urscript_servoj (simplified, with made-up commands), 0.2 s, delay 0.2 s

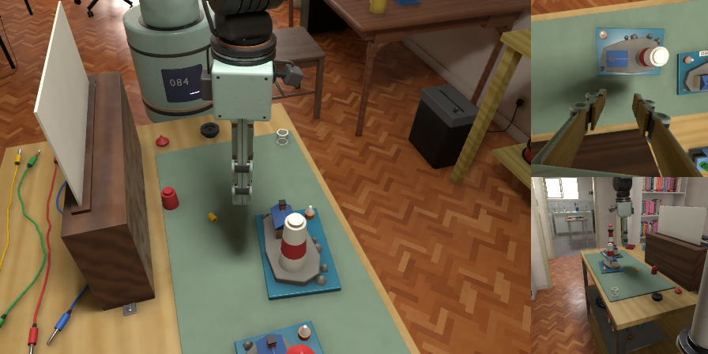R joints -5 36 106 -5 37 -66, 777 41 193, 3 -5 -100, 96 -26 4, 54. Torso joints 154. Camera 1282 -59 696, -69 20 -69, 27 96 0
servoj([-0.0808, 0.6248, 1.8547, -0.0930, 0.6438, -1.1494])
rq_move(176)
set_torso([0.154])

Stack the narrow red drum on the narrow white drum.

servoj([-0.0407, 0.5775, 2.0366, -0.2700, 0.5442, -1.1624])
